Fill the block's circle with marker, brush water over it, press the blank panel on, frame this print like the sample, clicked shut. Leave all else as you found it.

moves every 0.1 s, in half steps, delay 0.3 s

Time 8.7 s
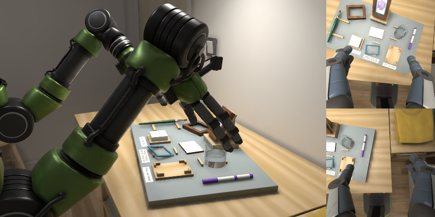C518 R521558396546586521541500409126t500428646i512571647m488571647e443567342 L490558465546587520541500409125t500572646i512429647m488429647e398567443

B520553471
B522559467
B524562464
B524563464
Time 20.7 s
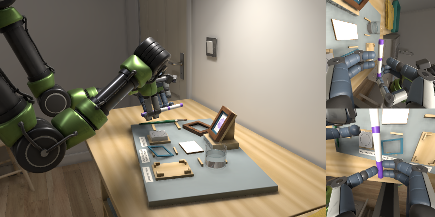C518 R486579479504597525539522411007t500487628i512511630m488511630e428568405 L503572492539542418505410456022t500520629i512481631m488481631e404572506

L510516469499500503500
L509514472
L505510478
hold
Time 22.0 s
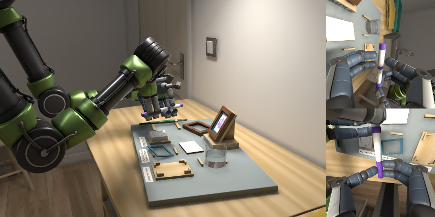C518 R486579479504597525539522411007t500487628i512511630m488511630e428568405 L506576484538542418506410457014t500516629i512485631m488485631e404572504

Lt500497498i500502498m500502498
Lt500492494i500506496m500506496
Lt500486491i500509494m500509494
Lt500486490i500510494m500510494
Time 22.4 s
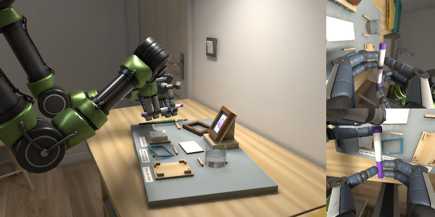C518 R486579479504597525539522411007t500487628i512511630m488511630e428568405 L506576485538542418506410457009t500515630i512489632m488489632e404572504

Lt500487492
hold
hold
Rt500502500i500498499m500498499
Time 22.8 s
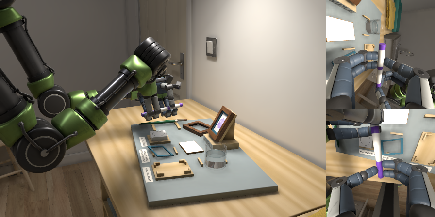C518 R486579479504597525539522411007t500487628i512511630m488511630e428568405 L506576484538542418506410457006t500512628i512489630m488489630e404572504

Rt500499500i500499500m500499500
Rt500499500i500502500m500502500
Rt500498499i500503500m500503500
Rt500497499i500504500m500504500
hold
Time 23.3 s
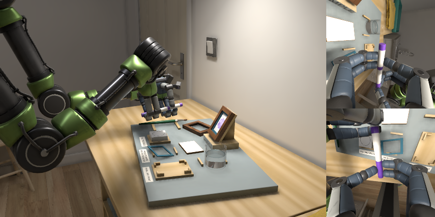C518 R486579479504597525539522411008t500485628i512511630m488511630e428568405 L506576484538542418507410457006t500512628i512489630m488489630e404572504

hold
Rt500500501i500503500m500503500
Rt500500501
Rt500500502
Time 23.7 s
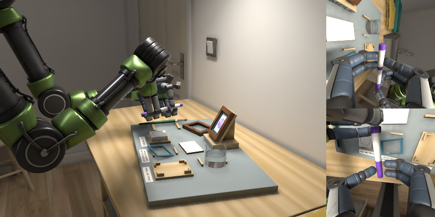C518 R486579479504597525539522411016t500482627i512515631m488515630e428568405 L506576485538542418506410457006t500512628i512489630m488489630e404572504

Rt500499501
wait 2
R497502499501500502500 Lt500489494m500511494
R496504500499500503500
R496504500
R496502500
hold
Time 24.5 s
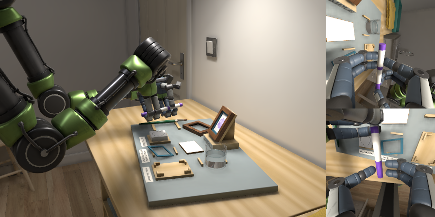C518 R486579479503597526539522411019t500482629i512517631m488517630e428568405 L506576485538542418506410457006t500512628i512489630m488489630e404572504

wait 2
Rt500505500i500495500m500495500
hold
Ri500495500m500495500
Rt500505500i500495500m500495500
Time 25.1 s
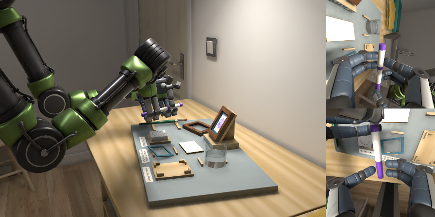C518 R486580479503597525539522410019t500482629i512517631m488517630e428568406 L506576485538542418506410457006t500512628i512489630m488489630e404572504

Rt500499500i500495500m500499500
Rt500503498i500498499m500498499
Rt500508494i500495496m500494496
Rt500514491i500492494m500491495
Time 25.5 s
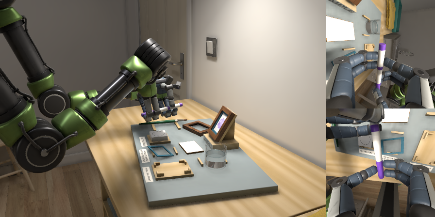C518 R486580479503597525539522410009t500486630i512512631m488512631e428568406 L506576484538542418506410457006t500512628i512489630m488489630e404572504

Rt500513491i500491494m500490494
Ri500490495m500490495
Rt500512493
hold
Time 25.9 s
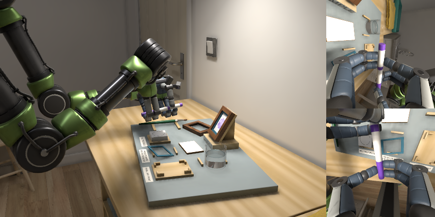C518 R486580479503597525539522410007t500488628i512511630m488512630e428568406 L506576484538542418506410457006t500512628i512489630m488489630e404572504

Rt500511494
hold
hold
R496498495 L502498499
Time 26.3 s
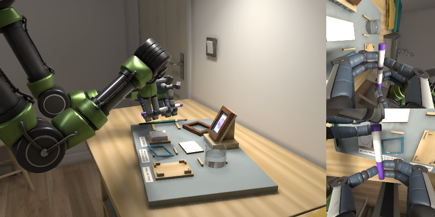C518 R486580479503597525539522410006t500488627i512511630m488511630e428568406 L506576484538542418507410457006t500512628i512489630m488489630e404572504

R493498494 L505498502
R489500494 L508498503
R487500495 L508496503
R487502495 L508496503
hold
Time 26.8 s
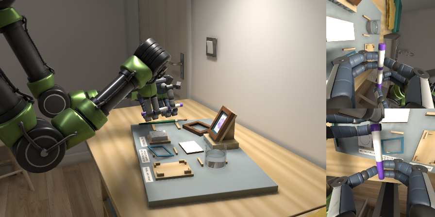C518 R486579479503597525539522410006t500488628i512511630m488511630e428568405 L506576485538542418507410457006t500512628i512489630m488489630e404572504

Rt500510495i500490495m500492496 L503498501500500500500i500512494
Rt500507497i500493497m500495499
Rt500503499i500497499m500497500
Rt500500502i500499501m500500502
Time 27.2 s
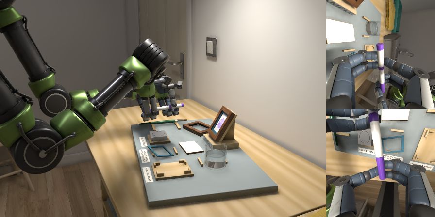C518 R484580479502597525539522410000t500495624i512506628m488504627e427569405 L507576485538542418507410457006t500512628i512488630m488491630e405572504

Rt500501501m500499501
Ri500498500
hold
Rt500503499i500497498m500498499
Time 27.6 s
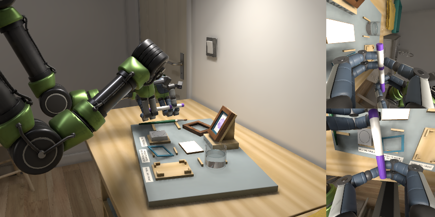C518 R484580479502597525539522410000t500496625i512504628m488504628e427569405 L507576485538542418507410457006t500512628i512488630m488491630e405572504

Rm500497499
Ri500497498
R498496496i500496498
Rt500503499
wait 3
Rt500499500i500501499m500501500
Rt500491501i500508500m500509501
Rt500486502i500513500m500514501
Rt500486502i500513501
Rt500490501
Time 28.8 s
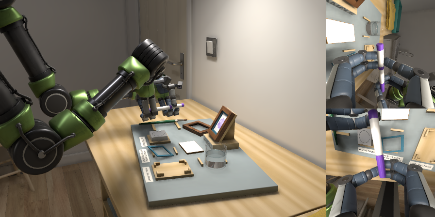C518 R484580479503597525539522410000t500496627i512504630m488504629e427569405 L507576485538542418507410457006t500512628i512488630m488490630e405572504

Rt500496500i500504500
Rt500499500i500501500
Rt500501500
hold
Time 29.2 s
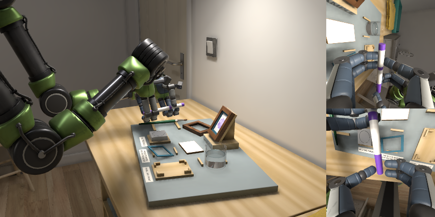C518 R484580479503597525539522410019t500481630i512517631m488516630e427569405 L507576485538542418507410457006t500512628i512489630m488490630e405572504

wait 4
R510494502498498505500
R520492504497496508500
R522490505
Lt500489495i500511493
hold
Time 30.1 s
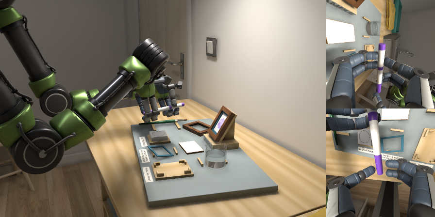C518 R485579479501597525539522411020t500481630i512518631m488518630e427569405 L507576485538542418507410457006t500512628i512489630m488490630e405571504

hold
hold
Rt500505500i500495500m500495500
hold
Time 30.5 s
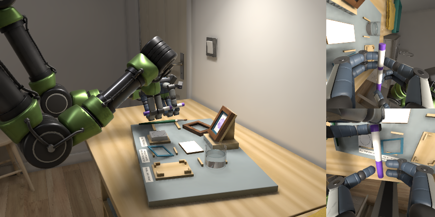C518 R487579480499597524540522411020t500481630i512518631m488518630e431567407 L507576485538542418507410457006t500512629i512489630m488490630e405571504

Rt500505500i500495500m500495500
Rt500505500i500495500m500495500
Rt500501500i500495500m500495500
Ri500498500m500501500
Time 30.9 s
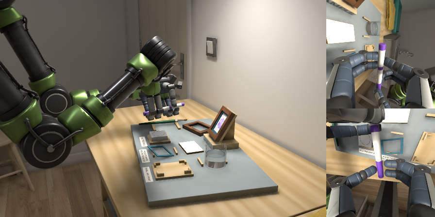C518 R487579480499597524540522411013t500485630i512514631m488514630e431567407 L507576485538542418507410457006t500513629i512489630m488490630e405571504

Rt500506496i500497497m500497497
Rt500512492i500494495m500493495
Rt500515490i500490494m500489494
hold
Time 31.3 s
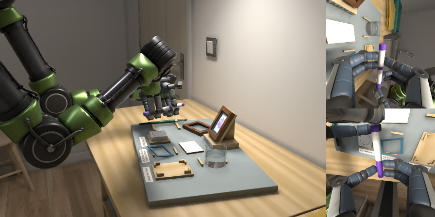C518 R487579480499597524540522411010t500485630i512512631m488512631e431567407 L507576485538542418507410457006t500513629i512489630m488490630e405571504

Rt500512493
Rt500511493
hold
hold
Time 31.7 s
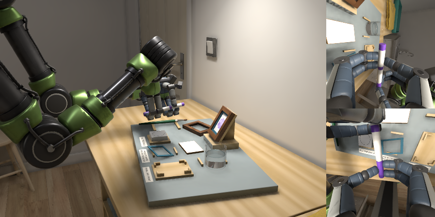C518 R487579480499597524540522411006t500489628i512511630m488512630e431567407 L507576485538542418507410457006t500513629i512489630m488490630e405571504

R494500496t500513491i500488493m500488493 L503498501t500486491i500512493m500512492
R491500495t500514491m500487493 L505498502
R487500495 L508496503
R486500493i500488493 L511496504t500486491
R486500493 L511496504
Rt500513492i500488493
hold
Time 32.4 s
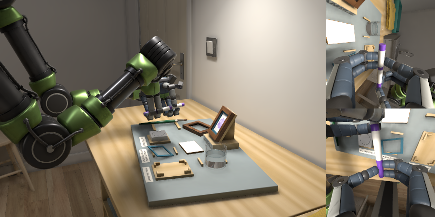C518 R487579479499597524539522411005t500489628i512511630m488511630e431567407 L508576485538542417507410457006t500512629i512489630m488490630e406571505

hold
Rt500512494m500487492
hold
hold
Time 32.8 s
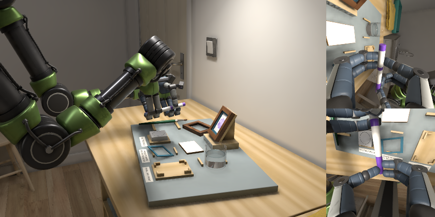C518 R486578479499597524540522411003t500490627i512511630m488511630e430567407 L509576486538542418507410457006t500512628i512489630m488489630e407571505

hold
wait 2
R497502499
hold
Rt500511494i500487492m500486491
